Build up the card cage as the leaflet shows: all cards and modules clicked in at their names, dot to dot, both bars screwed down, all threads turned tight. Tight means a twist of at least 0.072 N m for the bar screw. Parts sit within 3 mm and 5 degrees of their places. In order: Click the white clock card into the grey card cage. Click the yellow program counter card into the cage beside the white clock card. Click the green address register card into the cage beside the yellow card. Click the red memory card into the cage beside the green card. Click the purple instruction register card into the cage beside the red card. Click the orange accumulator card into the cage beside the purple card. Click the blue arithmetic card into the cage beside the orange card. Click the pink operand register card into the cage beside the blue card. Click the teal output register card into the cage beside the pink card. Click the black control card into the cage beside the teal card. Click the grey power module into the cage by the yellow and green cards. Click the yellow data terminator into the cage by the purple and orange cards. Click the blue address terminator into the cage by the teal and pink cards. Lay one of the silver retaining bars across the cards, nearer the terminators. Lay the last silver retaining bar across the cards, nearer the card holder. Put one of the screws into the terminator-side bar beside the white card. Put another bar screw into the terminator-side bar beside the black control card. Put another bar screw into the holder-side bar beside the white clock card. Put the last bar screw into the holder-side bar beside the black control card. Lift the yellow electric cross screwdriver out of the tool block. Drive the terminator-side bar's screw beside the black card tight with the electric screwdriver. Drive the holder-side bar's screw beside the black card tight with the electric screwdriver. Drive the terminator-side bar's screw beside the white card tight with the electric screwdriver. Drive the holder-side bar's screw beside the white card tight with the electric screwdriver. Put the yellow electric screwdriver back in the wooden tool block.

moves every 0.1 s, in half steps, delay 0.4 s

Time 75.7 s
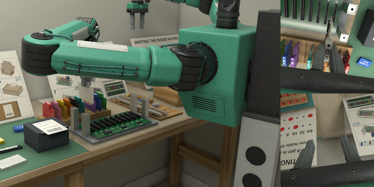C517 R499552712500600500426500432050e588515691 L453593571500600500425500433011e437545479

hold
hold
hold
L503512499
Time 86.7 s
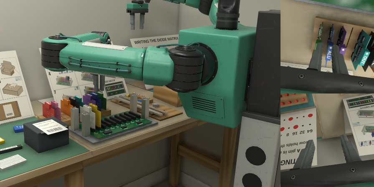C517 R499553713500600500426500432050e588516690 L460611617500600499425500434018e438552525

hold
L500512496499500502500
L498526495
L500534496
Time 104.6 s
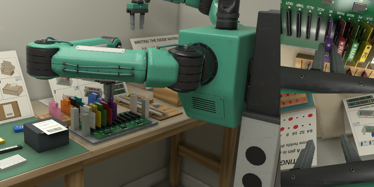C517 R499553713500600500426500432050e588516690 L474611582500600500426500433011e434552498

L503510499
L501514498
L501518498
L501520498
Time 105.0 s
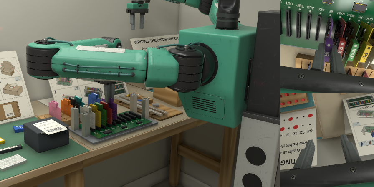C517 R499553713500600500426500432050e588516690 L474611582500600500426500433011e434552498

L501520498
L501526498
L499528497
L499524497
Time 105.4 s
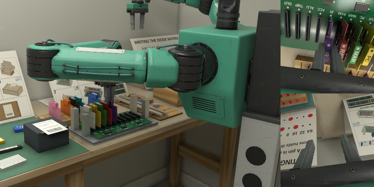C517 R499552713500600500426500432050e588516690 L474614582500600500426500433011e434554498

L501512498
L501500498
L501496498
hold
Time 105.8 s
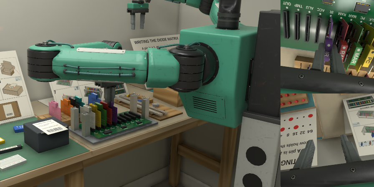C517 R499552712500600500426500432050e588516690 L474615582500600500426500433011e434554498

hold
hold
L501498498499500497510
L501494498499500497507
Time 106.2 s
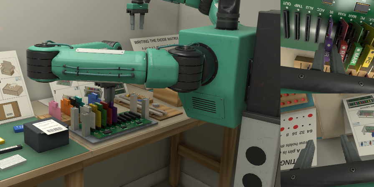C517 R499553713500600500426500432050e588516690 L474615582500600500426500433011e434554498

L501476498
L497458501
L478460507
L453474512
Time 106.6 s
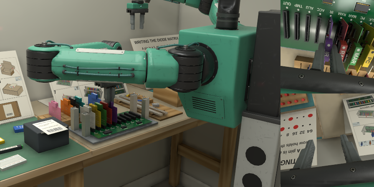C517 R499552713500600500426500432050e588516690 L474614582500600500426500433017e434554498

L425492520
L406504526e500500500
L397510530501502503500
L394510531
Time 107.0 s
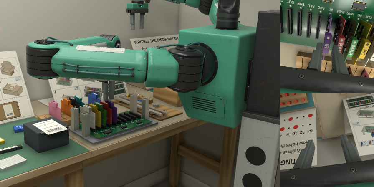C517 R499552713500600500426500432050e588516690 L471608583501600500426501433018e435551497

L397512530
L401510530
L420508524
L443504515501502503500
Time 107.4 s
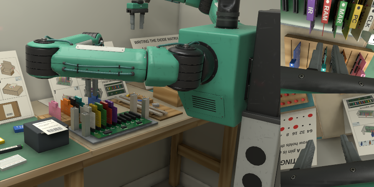C517 R499552713500600500426500432050e588515691 L453608588501600500425500433018e434551497

L472500506
hold
hold
L503500499
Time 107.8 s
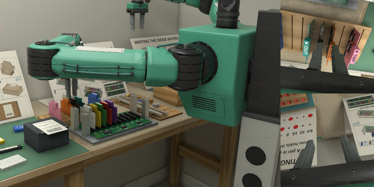C517 R499553713500600500426500432050e588515691 L433611593501600499425500434018e434553501

hold
hold
hold
L503498499
